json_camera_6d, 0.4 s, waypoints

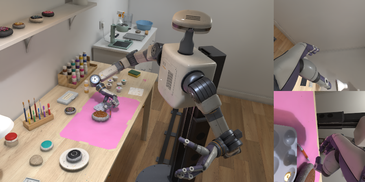R -168 119 1698, 6 97 -24, 100 -5 6, 7, tips 17 31 106, 18 63 108, 6 44 74, -10 40 66, -21 39 60. L 152 223 878, -97 -24 -9, 15 -81 56, 96, tips 15 12 123, 21 -106 124, 4 -106 125, -13 -107 122, -28 -104 102. Base. Camera 1030, 8 -86 -51
{"right": {"position": [-0.168, 0.119, 1.698], "rotation": [-0.052, 0.240, 0.969, 0.997, -0.048, 0.065], "gripper": 0.007, "thumb": [0.017, 0.031, 0.106], "index": [0.018, 0.063, 0.108], "middle": [0.006, 0.044, 0.074], "ring": [-0.010, 0.040, 0.066], "little": [-0.021, 0.039, 0.060]}, "left": {"position": [0.152, 0.223, 0.878], "rotation": [0.207, -0.531, -0.822, 0.146, -0.814, 0.562], "gripper": 0.096, "thumb": [0.015, 0.012, 0.123], "index": [0.021, -0.106, 0.124], "middle": [0.004, -0.106, 0.125], "ring": [-0.013, -0.107, 0.122], "little": [-0.028, -0.104, 0.102]}, "base": [0.000, 0.000, 0.000]}

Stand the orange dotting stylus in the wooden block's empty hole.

{"right": {"position": [-0.175, 0.161, 1.724], "rotation": [-0.049, 0.238, 0.970, 0.997, -0.051, 0.063], "gripper": 0.008, "thumb": [0.019, 0.031, 0.107], "index": [0.018, 0.063, 0.108], "middle": [0.006, 0.044, 0.075], "ring": [-0.010, 0.040, 0.065], "little": [-0.021, 0.039, 0.060]}, "left": {"position": [0.152, 0.223, 0.878], "rotation": [0.207, -0.530, -0.822, 0.146, -0.814, 0.562], "gripper": 0.096, "thumb": [0.015, 0.012, 0.123], "index": [0.021, -0.106, 0.124], "middle": [0.004, -0.106, 0.125], "ring": [-0.013, -0.107, 0.122], "little": [-0.028, -0.104, 0.102]}, "base": [0.000, 0.000, 0.000]}
